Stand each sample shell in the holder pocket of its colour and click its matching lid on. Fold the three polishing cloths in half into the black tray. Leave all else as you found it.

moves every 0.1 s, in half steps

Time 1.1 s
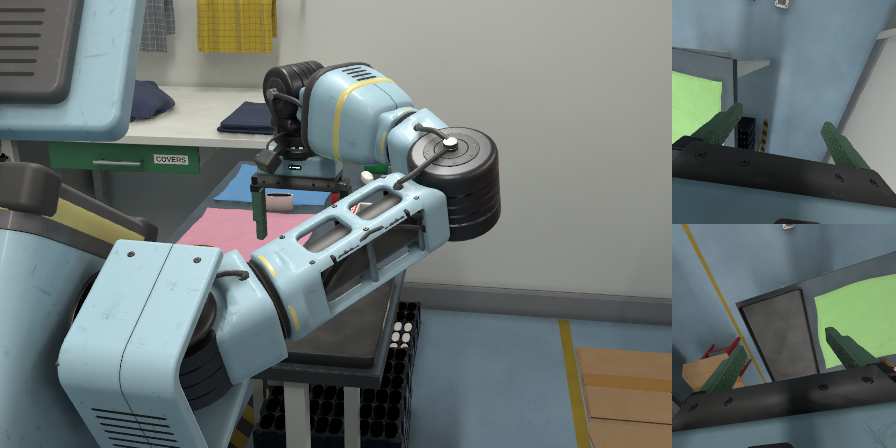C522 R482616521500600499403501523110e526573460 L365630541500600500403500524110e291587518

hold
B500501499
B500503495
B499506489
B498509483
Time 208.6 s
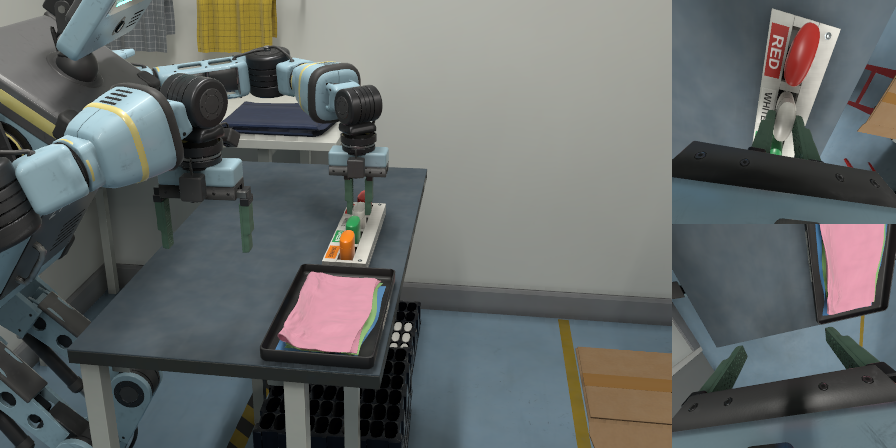C522 R446620525500600500598500483110e394582471 L505647630501600500598499482025e458590692

L500544500
L500544500
L500546500
L500548500
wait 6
L500538500500500502505
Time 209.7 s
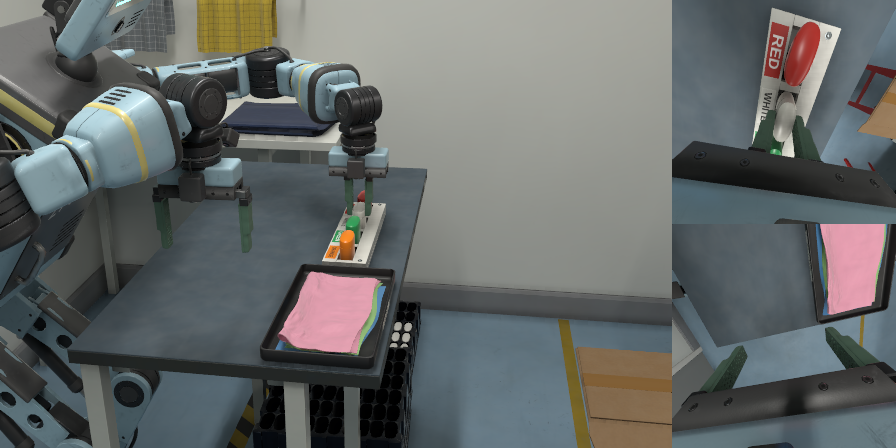C522 R445620525501600500598500483110e394582471 L505647630501600500598499482025e458590691

L500528500
L500518500
L500510500500500502510
L500508500500500502507
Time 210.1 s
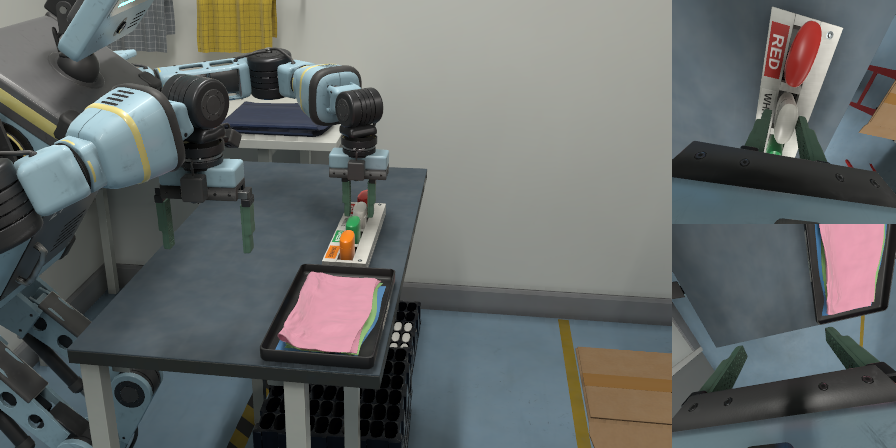C522 R446620525500600500598500482110e394582471 L505649630500600501598500482035e458590692

L500500500
L500492500
L500490500
hold
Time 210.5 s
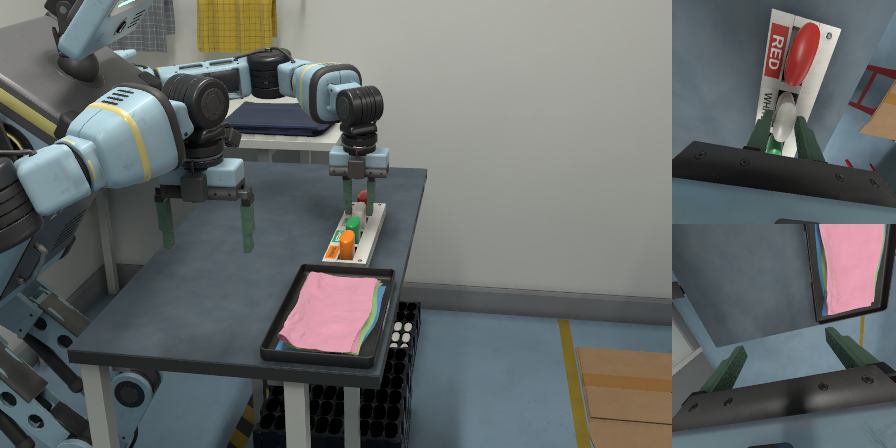C522 R446620525500600500598500483110e394582471 L505647630500600501598500482032e458590692

hold
L500500500500500500496
hold
L500500500500500500496
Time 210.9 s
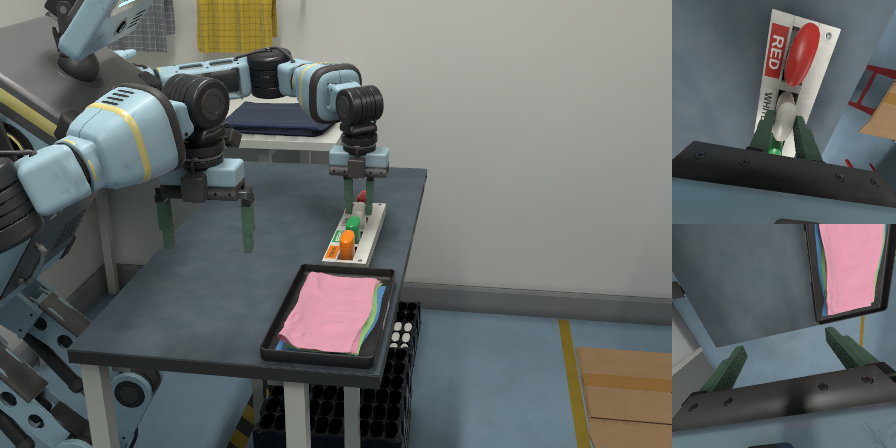C522 R446620525500600500598500483110e394582471 L505647630500600501598500482026e458590692

hold
L500500500500500500496
hold
L500500500500500500496
L500500500500500500505
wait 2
L500496500
L500490500
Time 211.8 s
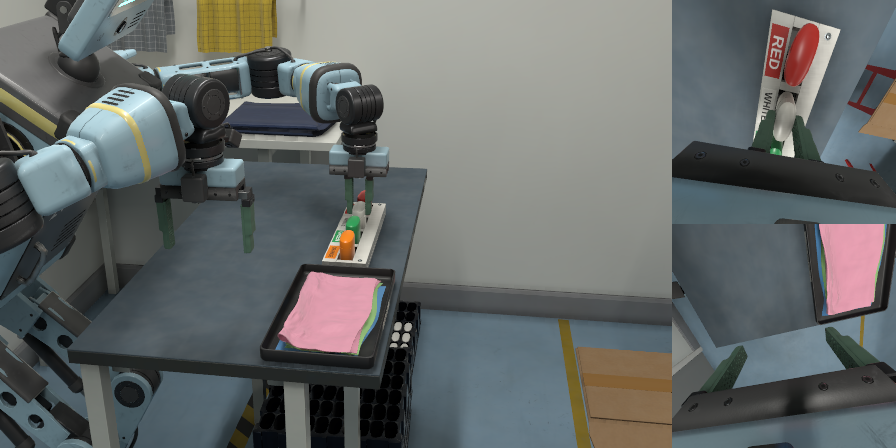C522 R446620525500600500598500483110e394582471 L505646630500600501598500482025e458590692

hold
hold
L500500500
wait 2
L500506500
L500510500500500500521
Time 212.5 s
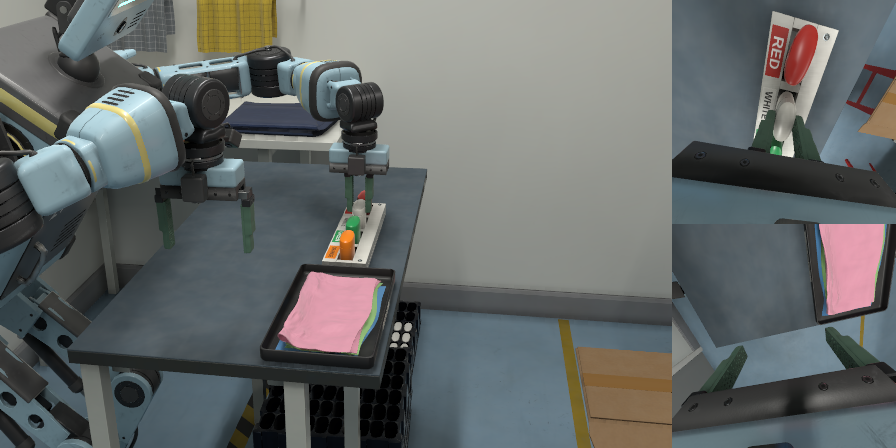C522 R446620525500600500598500483110e394582471 L505646630500600501598500482025e458590692

L500508500
hold
hold
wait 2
L500488500
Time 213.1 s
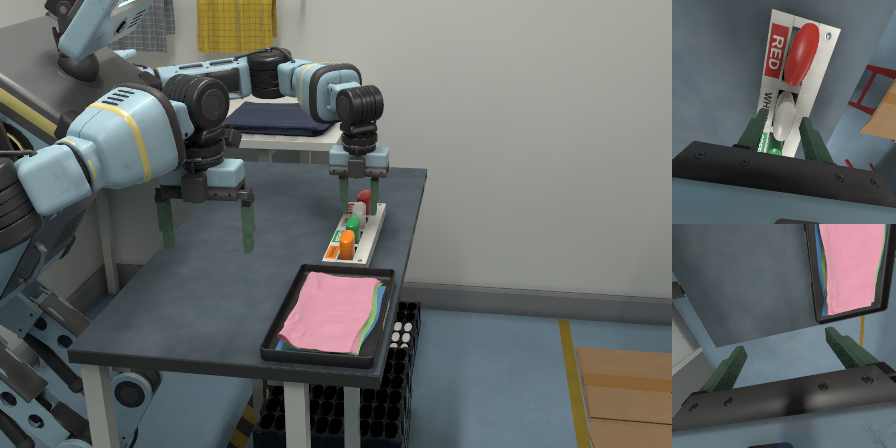C522 R446620525500600500598500483110e394582471 L505647630500600501598500482046e458590692

L500474500500500500505
L495456503e494472508
L486450510500500500511
L469456524
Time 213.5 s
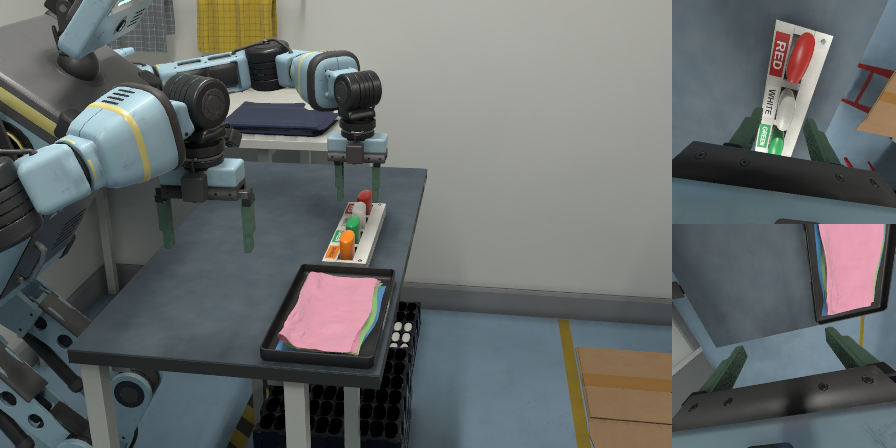C522 R446620525500600500598500483110e394582471 L504640630500600501598500482058e457585693

L451470535500500500510
L443476543
L439480544500500500509
L439482544
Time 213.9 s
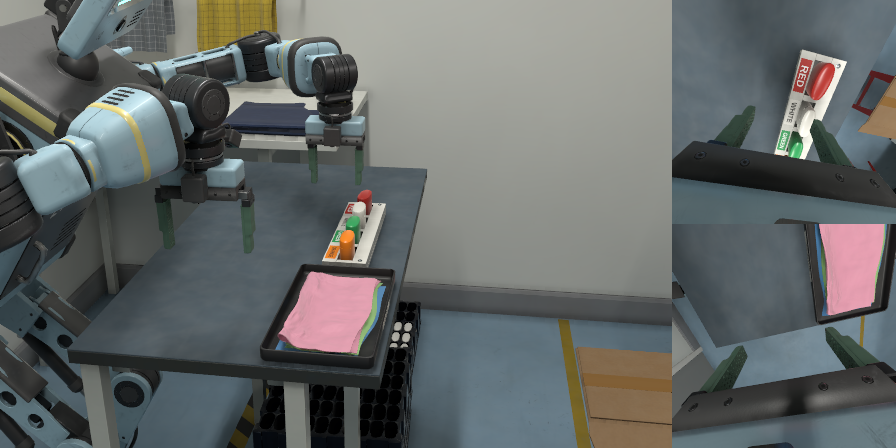C522 R446620525500600500598500483110e394582471 L492633639501600500598499482080e452584705

L439482544500500502509e467490556
L439482544e464490554
L439482544500500502510e464496552
L441482544e461496551
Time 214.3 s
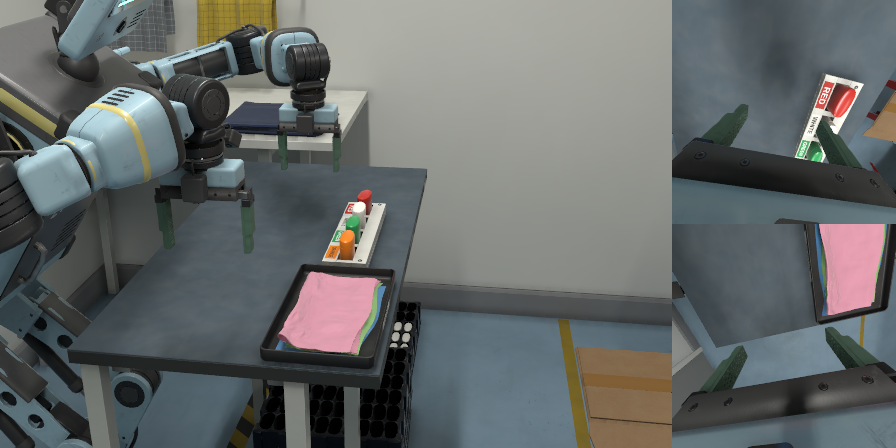C522 R446620525500600500598500483110e394582471 L479629648501600500598500482099e444582718

L440482542500500500507
L444484539
L451484535500500500504
L462488528500500502500
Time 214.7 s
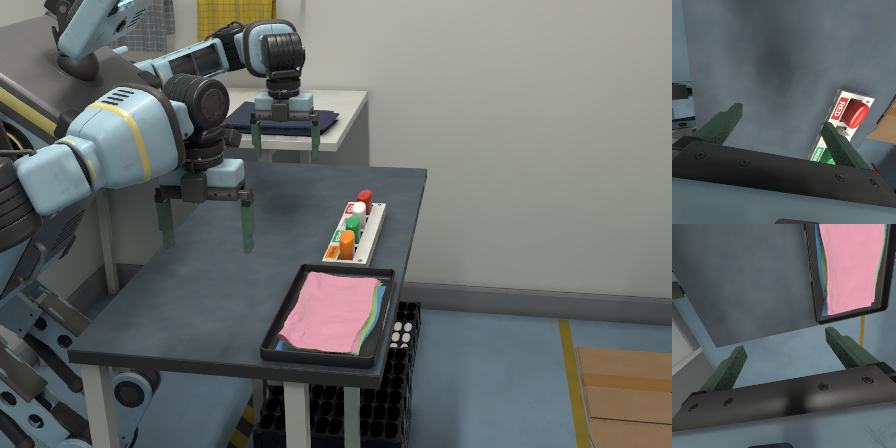C522 R446620525500600500598500483110e394582471 L467626657501600500598499482110e436582727

L472492521
L486496510
hold
hold
